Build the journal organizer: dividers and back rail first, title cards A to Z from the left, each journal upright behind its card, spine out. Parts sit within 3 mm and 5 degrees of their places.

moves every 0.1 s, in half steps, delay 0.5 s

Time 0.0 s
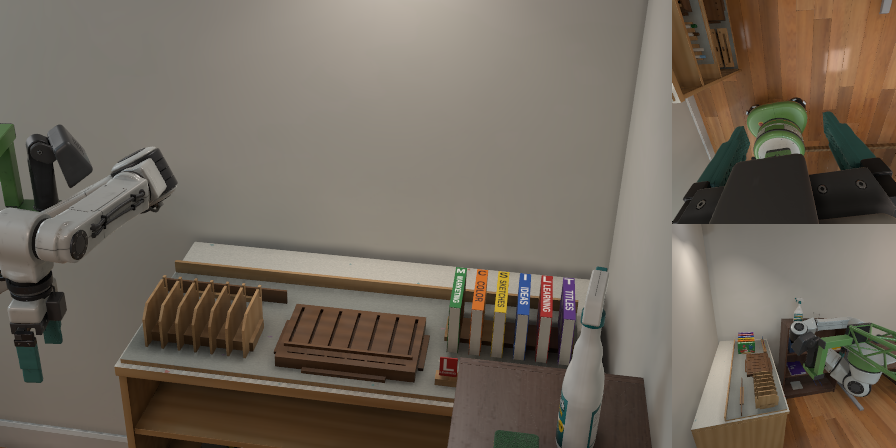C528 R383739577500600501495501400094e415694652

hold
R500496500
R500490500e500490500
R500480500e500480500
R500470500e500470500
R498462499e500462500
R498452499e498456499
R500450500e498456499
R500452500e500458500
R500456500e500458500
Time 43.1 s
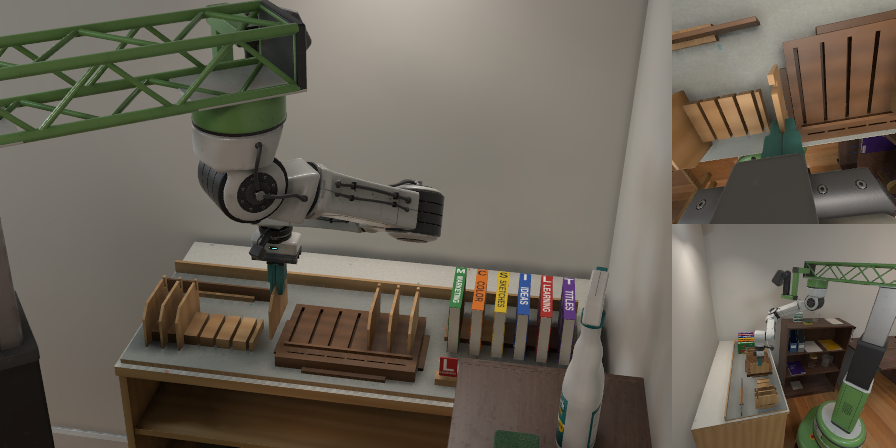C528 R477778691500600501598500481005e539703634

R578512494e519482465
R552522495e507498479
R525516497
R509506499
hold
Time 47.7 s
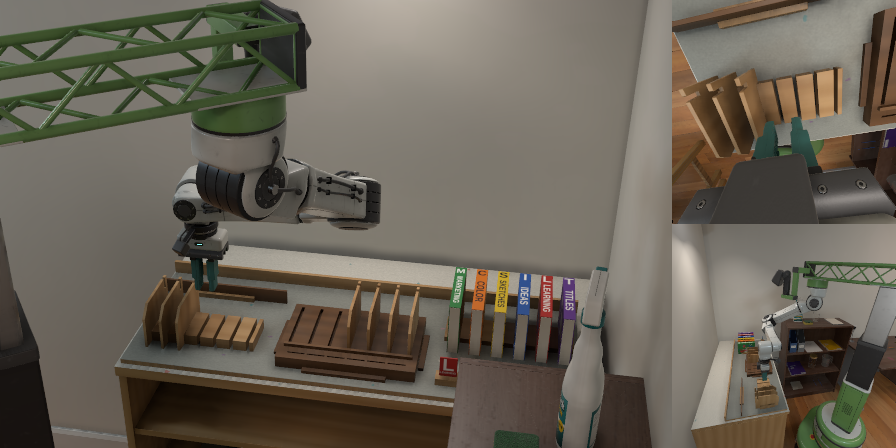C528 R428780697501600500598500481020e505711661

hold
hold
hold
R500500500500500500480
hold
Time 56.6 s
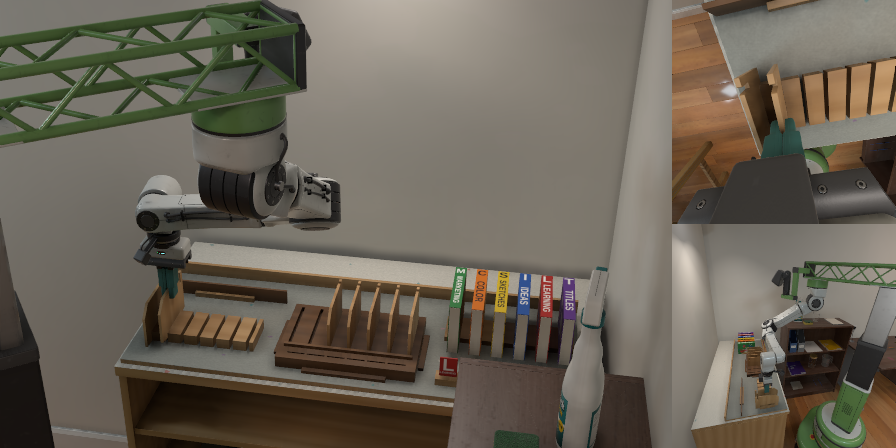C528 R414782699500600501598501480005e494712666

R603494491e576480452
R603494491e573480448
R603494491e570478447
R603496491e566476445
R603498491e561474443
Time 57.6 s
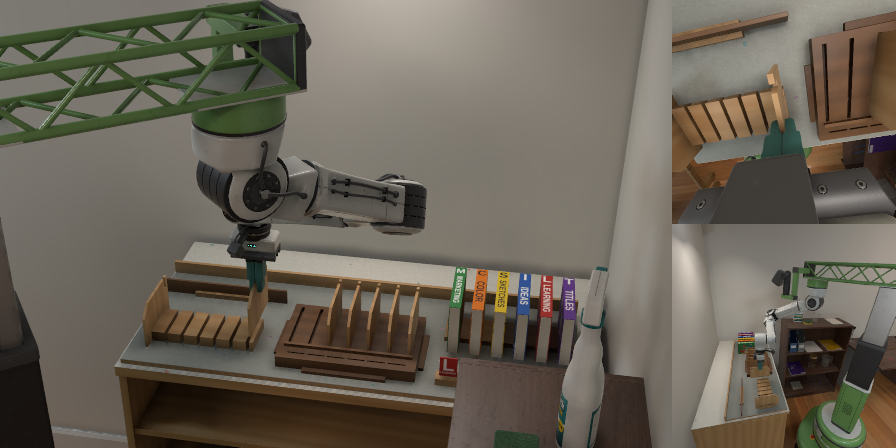C528 R466779694500600501598500480005e534703641

R522516498
hold
hold
R498500499
hold
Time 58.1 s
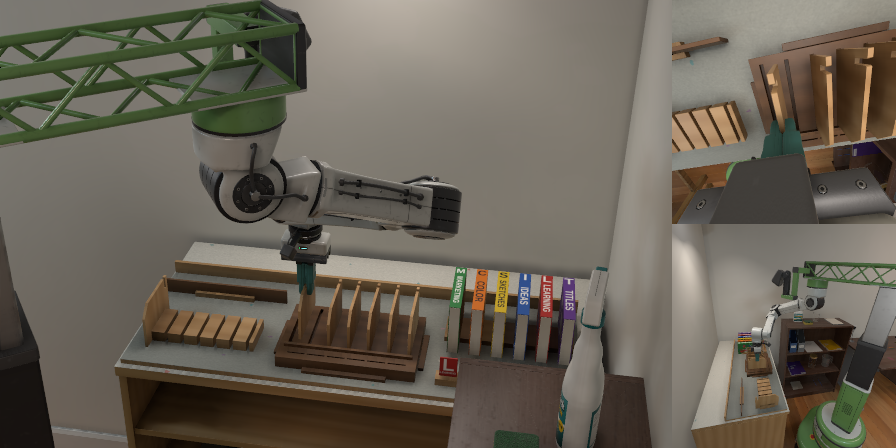C528 R489780692500600501598500481005e543699629

R498504499
R500510500
R500516500
R500520500500502500500
R500516500
hold
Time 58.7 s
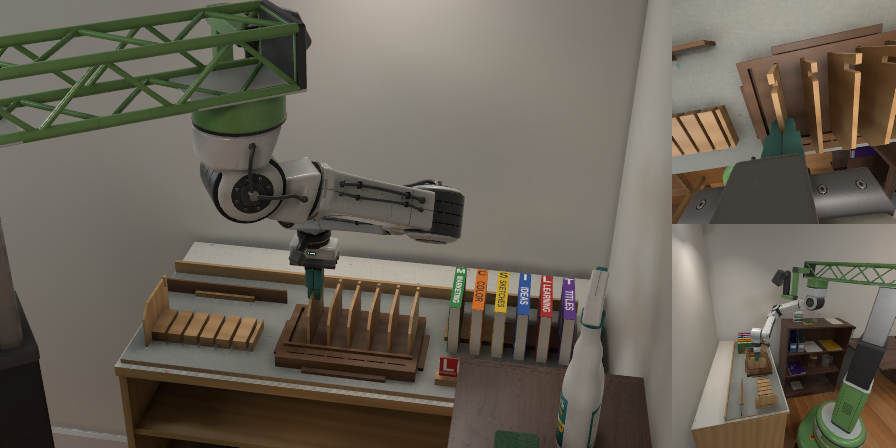C528 R491782692501600501598500481005e544700628

hold
R500502500500502500515
hold
hold
hold
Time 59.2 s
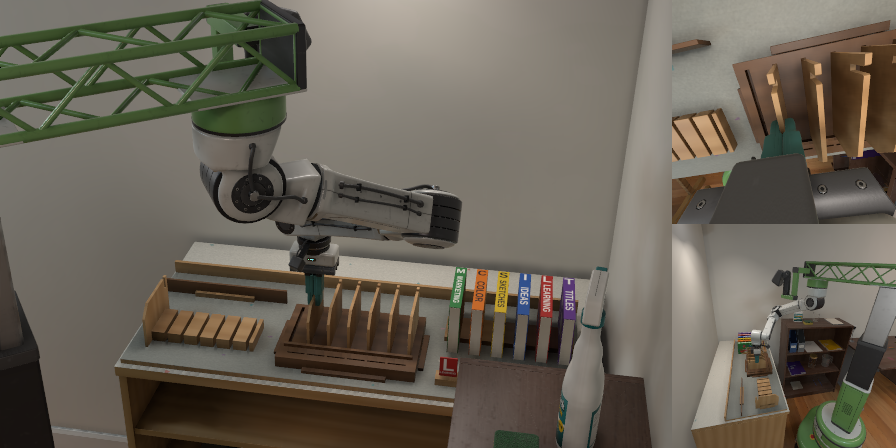C528 R491786692501600501598500480005e543702628

hold
hold
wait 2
R498462499e509476504
R492430499e514460508
R459434505
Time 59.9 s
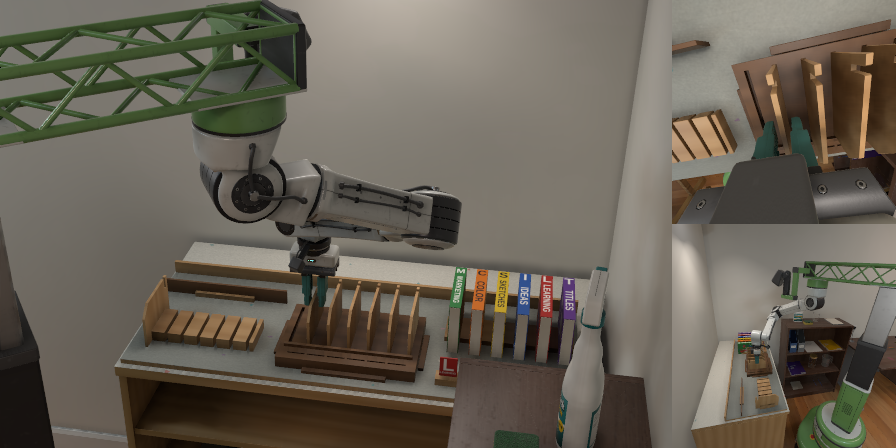C528 R491786692501600501598500479020e542702628

R421464508
R397488509
R392500509e446524567
R392506509500498500500e441522569
R391506511e436524566
R392508509e429526562
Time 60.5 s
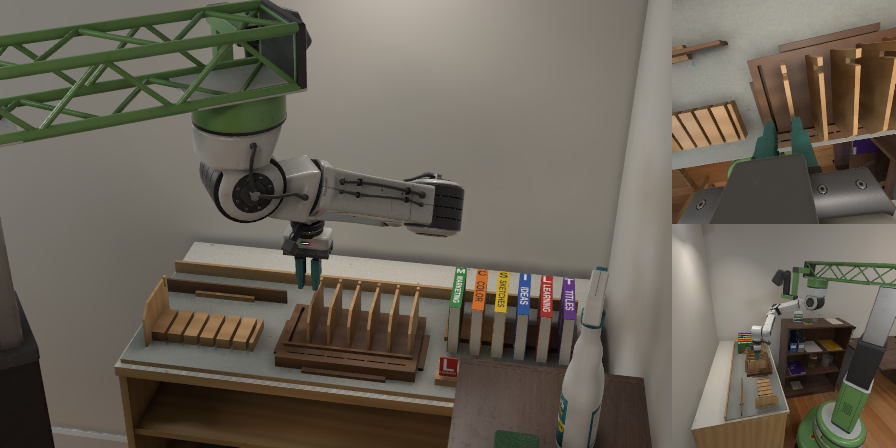C528 R482775693500600501598500479020e542698633

R392506509e424524557
R392506509e421520556
R391506511e417518554
R391508511e412516550
R392506509e410514545
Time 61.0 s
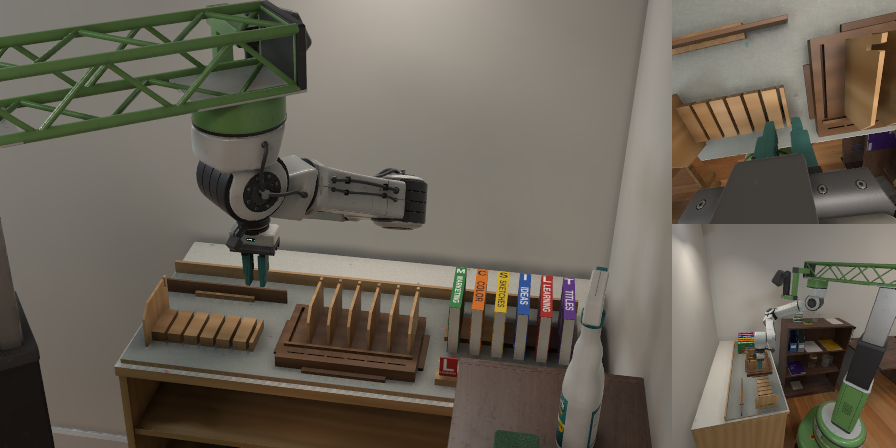C528 R454776696501600501598500480020e526705650

R394506510e408510540
R394508510e407508535
R403518510e411508526
R419530508500498500500
R453546504
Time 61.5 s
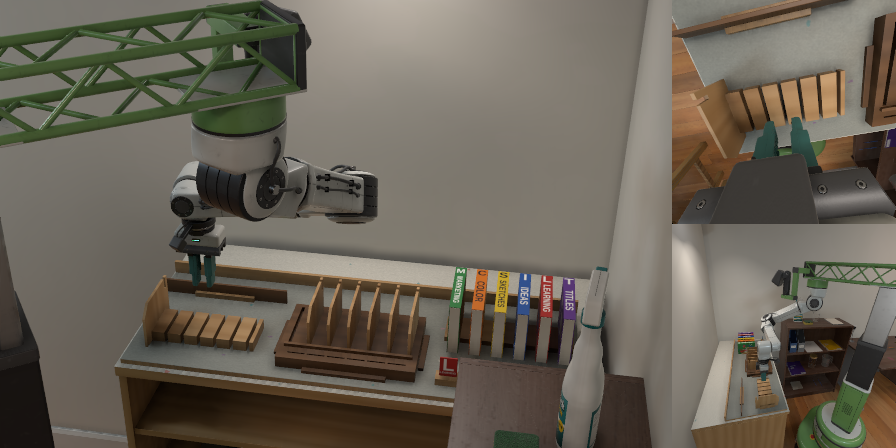C528 R426778698501600501598500480020e504709664

R482554501
R500538500
hold
hold
hold
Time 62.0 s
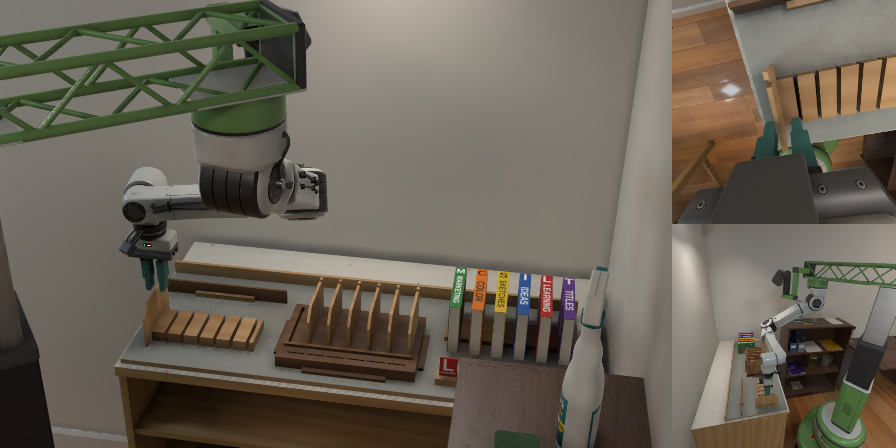C528 R404784701501600500598499481020e482712670

hold
hold
R500498500500500500480
hold
hold
R500500500
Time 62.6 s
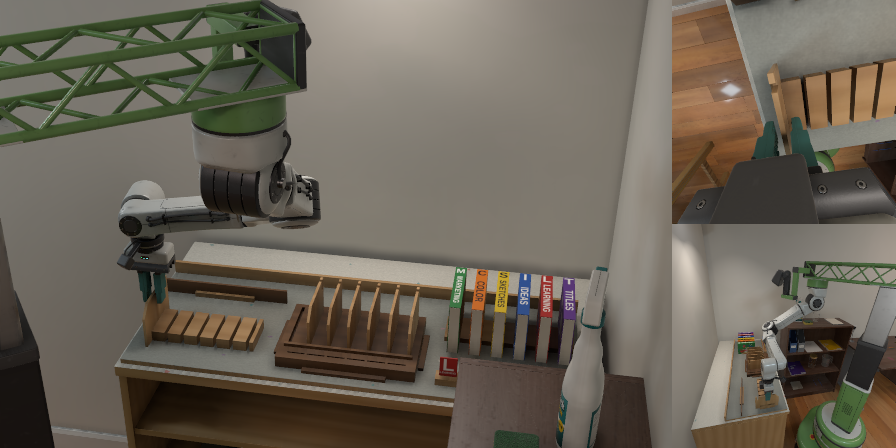C528 R404789701500600500598500481020e481715668

hold
hold
hold
hold
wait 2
R500470500e507484509
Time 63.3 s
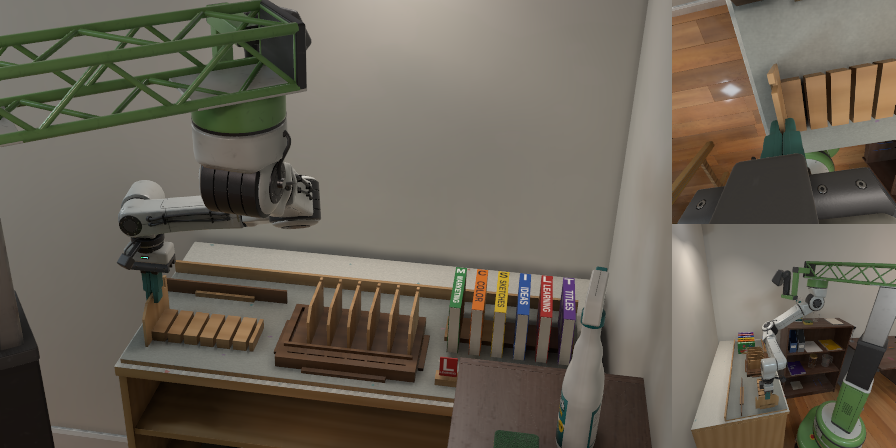C528 R404789701500600500598500481005e481714668

R506442500e519474512
R540450497e549480501
R579478492e577492482
R605492492e597496469
R614494491e600494462
R618496488e601492455
R618494488e596486451
R615494489e591484447
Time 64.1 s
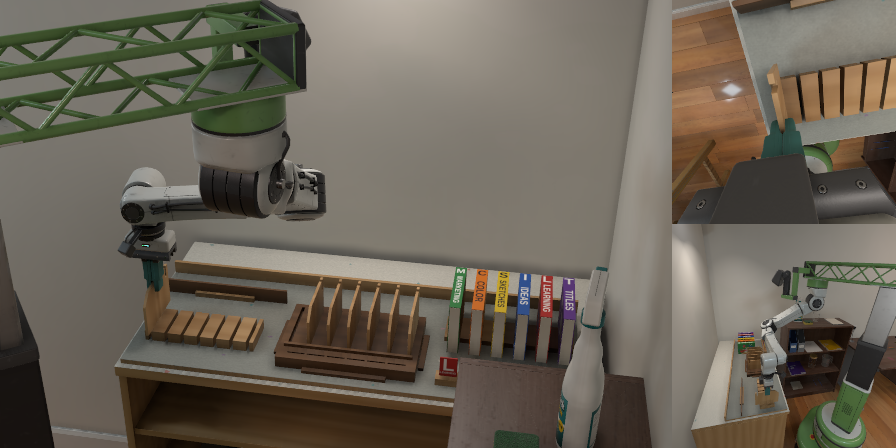C528 R409781700500600501598500481005e491711668

R615494489e588478445
R615494489e583476441
R617494490e577474439
R616496492e572474437
R612500490e563474437
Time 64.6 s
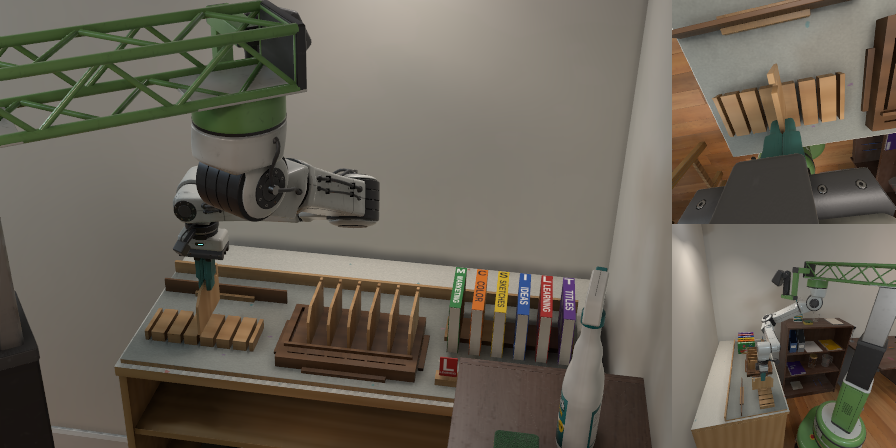C528 R439779698500600501598500481005e516708656

R587510493e545484449
R559520494e525494467
R529518497
R511506500
hold
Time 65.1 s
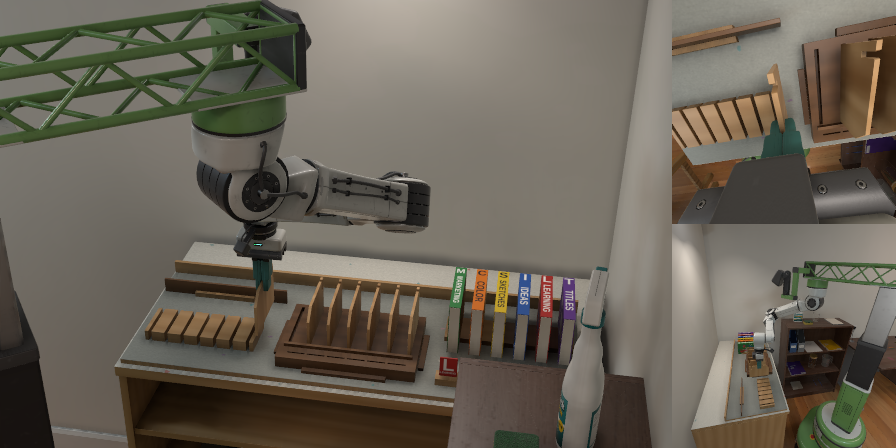C528 R469778695501600501598500481005e536702640

hold
hold
R498506499
R498514499
R500520500
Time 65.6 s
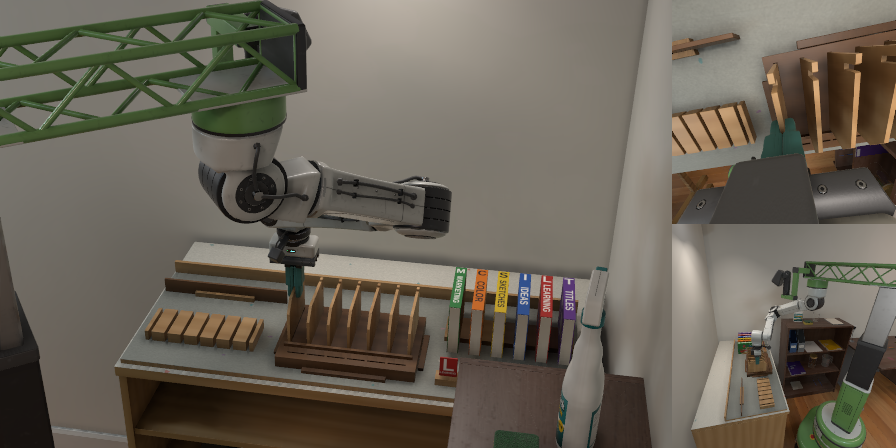C528 R480781694501600501598499481005e539701635

R500520500500498500500
R500512500
R500504500500498500500
hold
hold
hold
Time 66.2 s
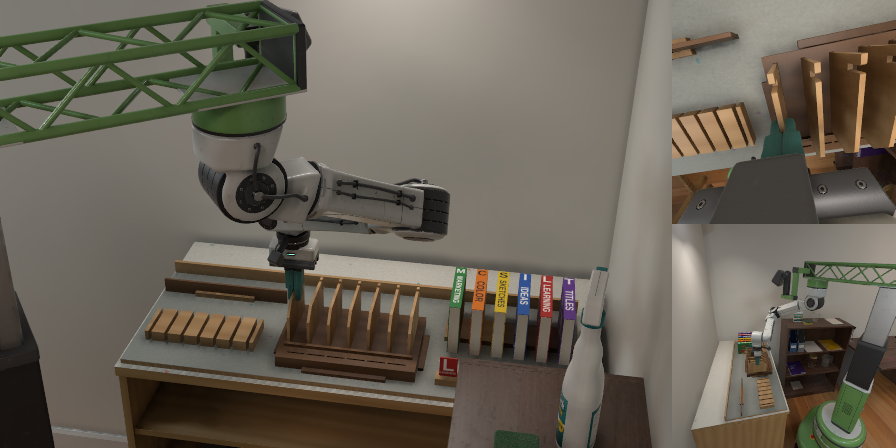C528 R480785694501600500598499481005e538704635

R500502500500498500515
hold
hold
hold
hold
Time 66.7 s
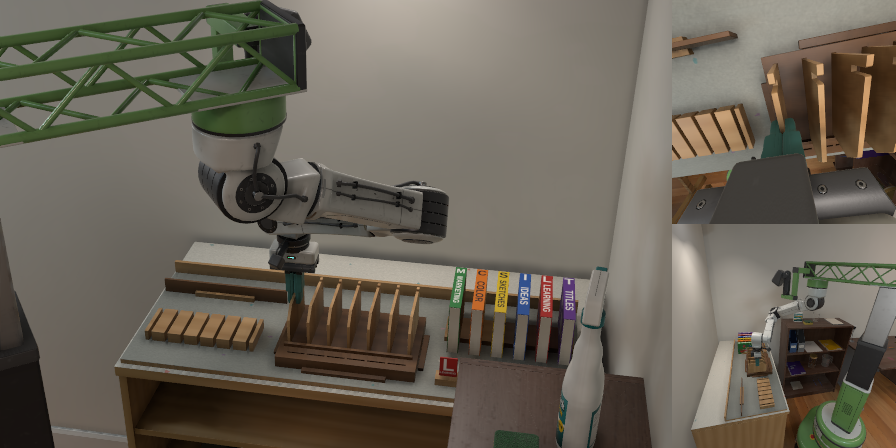C528 R480785694501600500598499481005e538704635

hold
hold
hold
hold
hold
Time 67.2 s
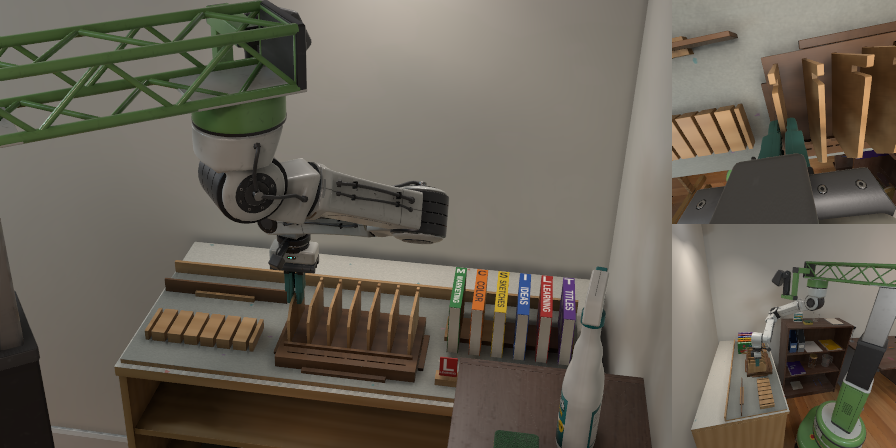C528 R480786694501600500598499482018e538704635

R500462500
R497430501500504500500e515464506
R488438512500518500500
R475470524500532500500
R468494530500538500500
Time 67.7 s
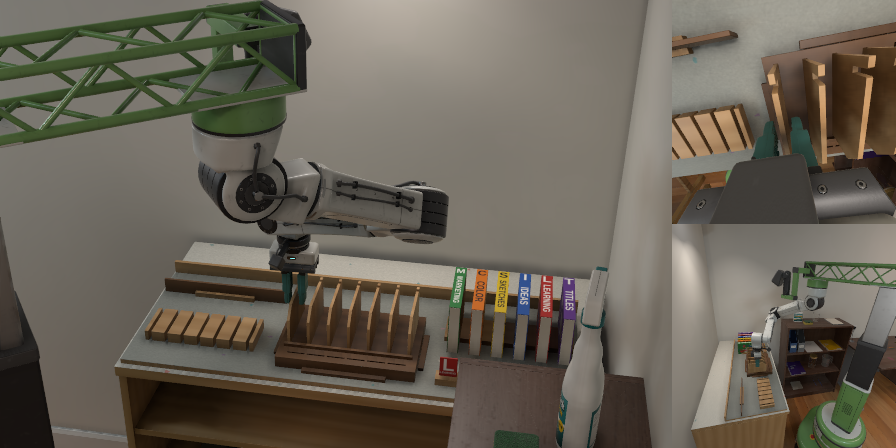C528 R480786694501600500598499482020e538704635

R467506532500540500500
R467514534500540500500
R467518534500542500500e463526528
R465520533500542500500e463524528
R467520534502540501500
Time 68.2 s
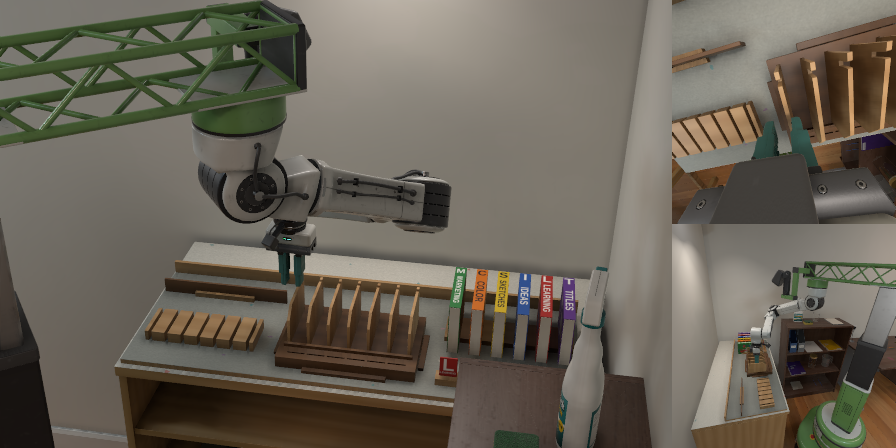C528 R477775697501600501595500467020e537702639

R467520534500540500500
R467520534500540500500
R467520532501540498500
R467520532503540499500e459518522
R467520534502540501500
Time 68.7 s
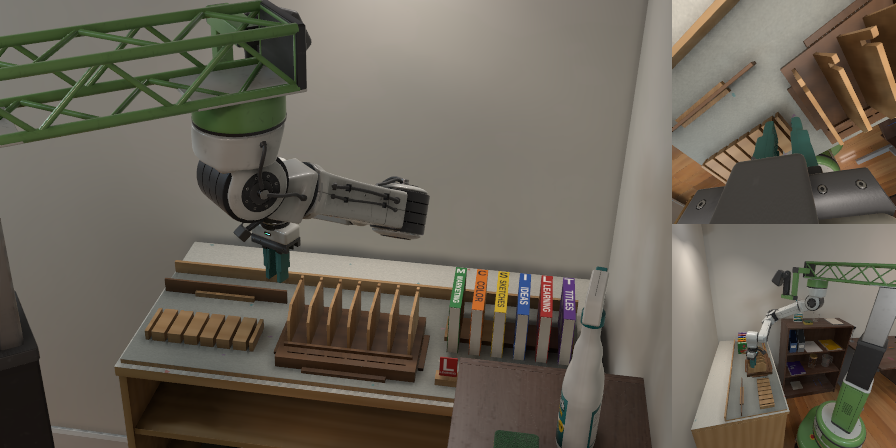C528 R468779706500600500576500435020e527709646

R467520534502540501500
R467520534500540500500
R467520532500540500500
R467520534502540501500e454510522
R467520534503540499500
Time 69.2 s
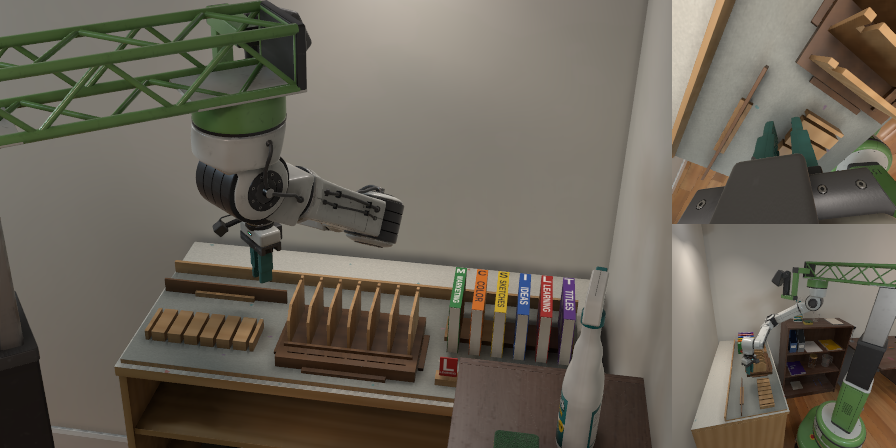C528 R460784715501600500548500412020e515715652

R466520536503540499500
R465524533500540500500
R471530529500536500500
R477538523502530501500
R488546514502518501500e465508505
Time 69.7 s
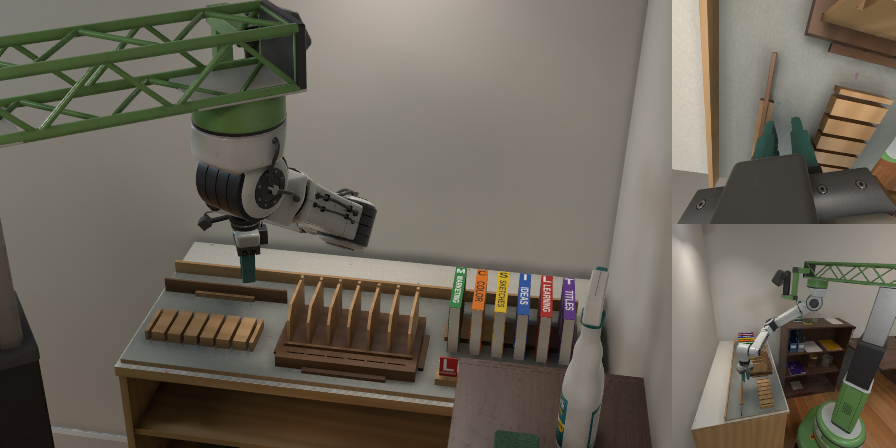C528 R451790723500600500513500401020e503719658

R496550505e475508503
R500532500
hold
hold
R500500500
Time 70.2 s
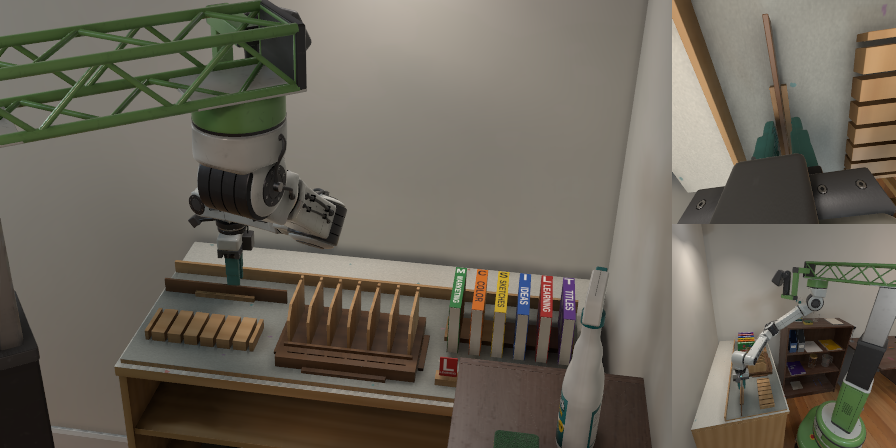C528 R444797731500600500483500401020e491721661

R500500500
R500500500500500500480
R500498500
hold
hold
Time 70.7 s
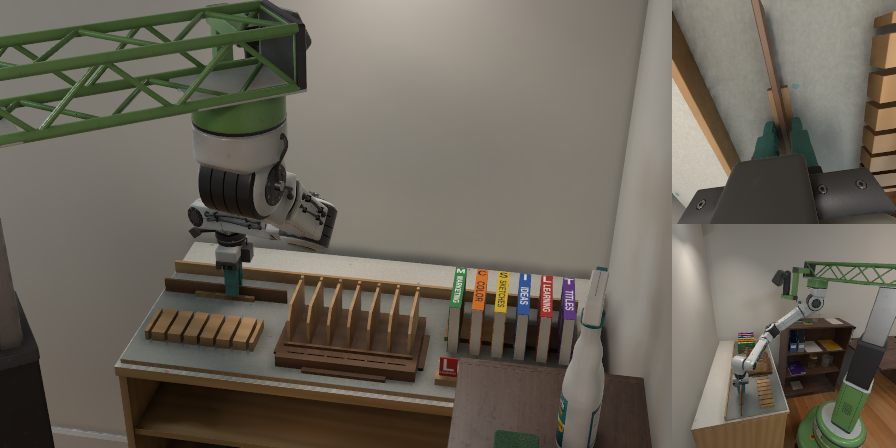C528 R443804731500600501481501402020e488722661

hold
hold
hold
hold
hold
hold
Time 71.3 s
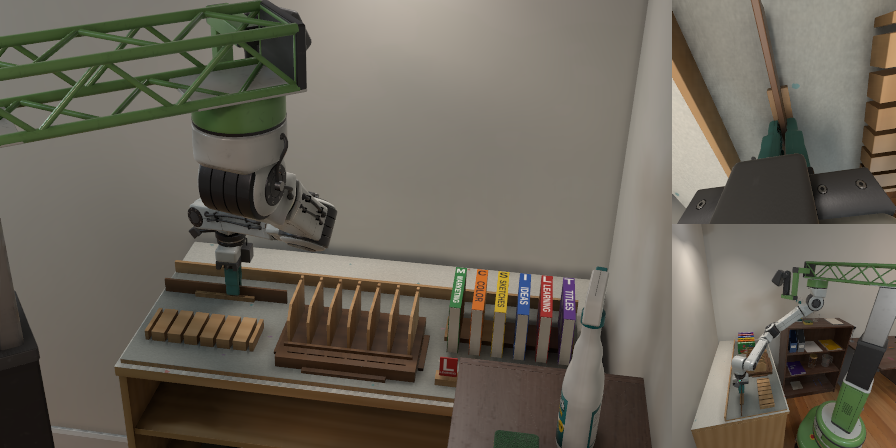C528 R443804731500600500481500402005e488722661

R500480500
R500458500
R503432497
R508412492e542478502
R516396487e551472502
R527394481e555472497
R555418473e565484479
R584448465e575494460
